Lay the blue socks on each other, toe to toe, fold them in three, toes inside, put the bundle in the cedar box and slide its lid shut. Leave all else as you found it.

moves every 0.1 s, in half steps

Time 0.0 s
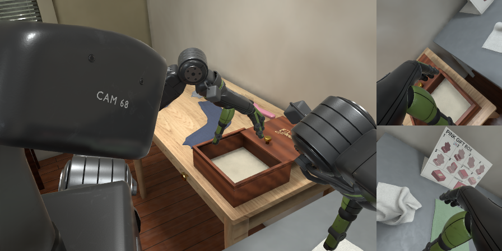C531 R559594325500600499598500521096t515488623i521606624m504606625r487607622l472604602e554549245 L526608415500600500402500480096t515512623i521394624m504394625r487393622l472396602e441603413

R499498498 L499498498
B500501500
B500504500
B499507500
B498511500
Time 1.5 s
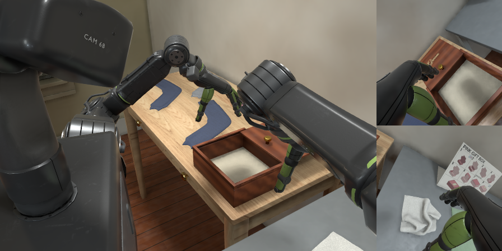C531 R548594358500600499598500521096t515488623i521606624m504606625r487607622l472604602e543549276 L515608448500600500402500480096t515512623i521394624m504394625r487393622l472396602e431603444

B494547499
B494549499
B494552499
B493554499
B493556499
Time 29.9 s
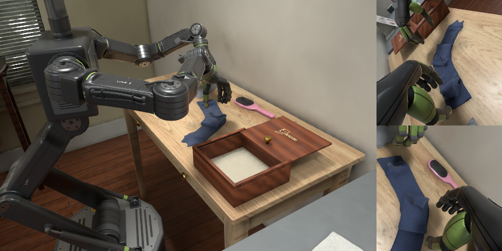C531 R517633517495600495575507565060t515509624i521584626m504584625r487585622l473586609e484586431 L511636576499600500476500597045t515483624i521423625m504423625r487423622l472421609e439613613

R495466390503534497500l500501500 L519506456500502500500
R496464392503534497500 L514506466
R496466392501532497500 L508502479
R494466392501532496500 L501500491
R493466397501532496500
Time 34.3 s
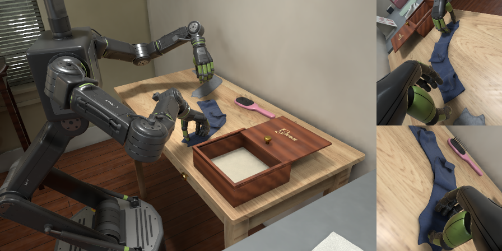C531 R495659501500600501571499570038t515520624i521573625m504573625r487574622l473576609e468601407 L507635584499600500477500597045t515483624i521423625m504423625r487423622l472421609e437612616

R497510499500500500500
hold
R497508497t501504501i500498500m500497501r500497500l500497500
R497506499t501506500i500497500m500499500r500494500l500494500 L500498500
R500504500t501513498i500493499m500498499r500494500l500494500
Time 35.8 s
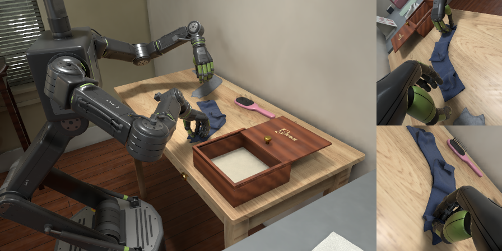C531 R497659502501600501571499570003t516541621i521556624m504560624r487559622l472561609e469602409 L507635584499600500477500597045t515483624i521423625m504423625r487423622l472421609e437612616

R501504502t500507498i500496499m500498500r500497500l500497500
R501506502i500496499m500498500
Rt500508497r500498500
Ri500495499m500499500l500499500
Rm500499500r500499500
Rr500499500l500499500
R497504499t501509497m500498500r500499500l501499500
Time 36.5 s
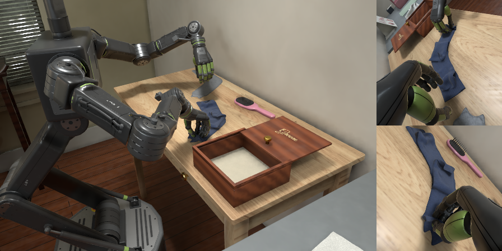C531 R498659503501600501571499570001t516540622i521555624m504557623r487555622l472557609e470602409 L507635584499600500477500597045t515483624i521423625m504423625r487423622l472421609e437612616

R497496499i499495498r500499500
R501486502497498503500l500499500
R506470506t500510497i500494498r500499500l500499500
R510454511497496503500i500493498l500499500
R518446522495496504500m500499500r500499500l500499500
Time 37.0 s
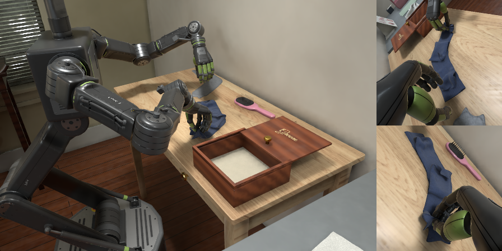C531 R499652505498600498570503571000t516542622i521557625m504556624r487554622l472556609e472599411 L507635584499600500477500597045t515483624i521423625m504423625r487423622l472421609e437612616

R527444531496494506500t501509497i499492498m500498500r500499500l500499500
R536452539494494506500r500499500l500499500
R544460544494494506500t501510496i500491497m500498499r500498500l500499500
R544470551495496504500t501511496i500491497m500498499l500498500
R542480556495496504500
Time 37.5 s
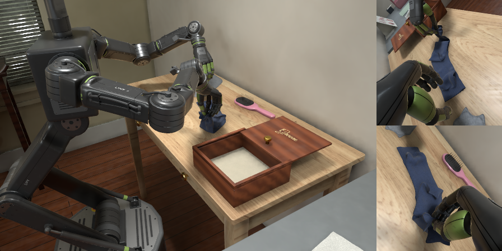C531 R510642517493599492566510574000t516542622i521556625m504555624r487552622l472554609e481592425 L507635584499600500477500597045t515483624i521423625m504423625r487423622l472421609e437612616

R533494561493494504500
R525508563494492506500i499491497m500498500
R519526557494492506500
R513538546493494504500
R508538531495496504500t500504498i500497498m500502500r500504500l499504501
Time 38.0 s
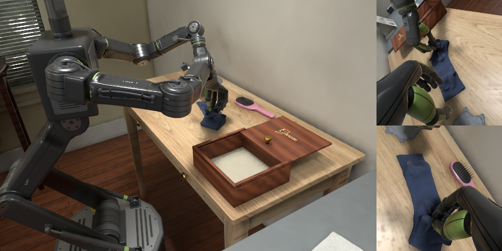C531 R516648532488598485560520577000t516542623i521556625m504555624r487552622l472553609e486592444 L507635584499600500477500597045t515483624i521423625m504423625r487423622l472421609e436612616

R506530517497496503500t499491501i500507500m500510501r500511500l499509501
R503518508498498501500t499483502i500513500m500514501r500514500l500517500
R499504504t499481502i500514501m500512501r500510499l501513499
R499496503t500489501i500508500r500509500l501507499
R500496500500500500500r500506500l501504500
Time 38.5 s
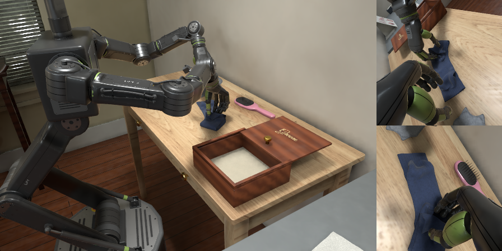C531 R517651534487598483559521578031t515524624i521570625m504570626r487568621l472570609e486594449 L507635584499600500477500597045t515483624i521423625m504423625r487423622l472421609e436612616

Rl500503500
hold
R497496499
hold
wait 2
R499498496
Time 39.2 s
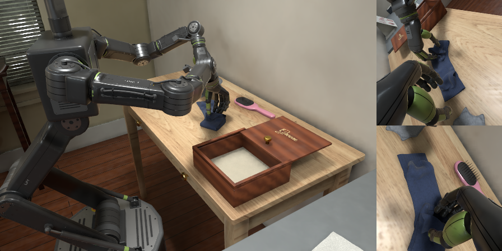C531 R517651534487598483559521578032t515523625i521570625m504570626r487571622l472573609e486594450 L507635584499600500477500597045t515483624i521423625m504423625r487423622l472421609e436612616

hold
hold
hold
R499490496
R499478496
R497458497505500496500
